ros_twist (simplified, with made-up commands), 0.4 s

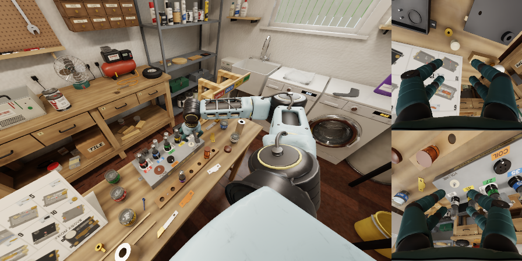R 447 -380 184, 25 -19 -95, 46 89 -6, 38, tips 19 -28 131, 19 27 131, -19 27 131, -19 -27 131. L 418 477 131, 27 18 -95, -31 95 9, 50, tips 19 33 131, 19 -33 131, -19 -33 131, -19 33 131. Base. Camera 109 -59 678, 49 -52 -70, -73 -69 0

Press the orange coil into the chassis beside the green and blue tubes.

right_twist: {linear: {x: -0.130, y: -0.083, z: -0.091}, angular: {x: -0.05, y: 0.02, z: -0.33}}
right_gripper: {position: 0.039}
right_thumb: {thumb_x: 0.000, thumb_y: 0.000, thumb_z: 0.000}
right_index: {index_x: 0.000, index_y: 0.000, index_z: 0.000}
right_middle: {middle_x: 0.000, middle_y: 0.000, middle_z: 0.000}
right_ring: {ring_x: 0.000, ring_y: 0.000, ring_z: 0.000}
left_twist: {linear: {x: 0.000, y: 0.000, z: 0.000}, angular: {x: 0.00, y: 0.00, z: 0.00}}
left_gripper: {position: 0.050}
left_thumb: {thumb_x: 0.000, thumb_y: 0.000, thumb_z: 0.000}
left_index: {index_x: 0.000, index_y: 0.000, index_z: 0.000}
left_middle: {middle_x: 0.000, middle_y: 0.000, middle_z: 0.000}
left_ring: {ring_x: 0.000, ring_y: 0.000, ring_z: 0.000}
cmd_vel: {linear: {x: 0.000, y: 0.000}, angular: {z: 0.000}}
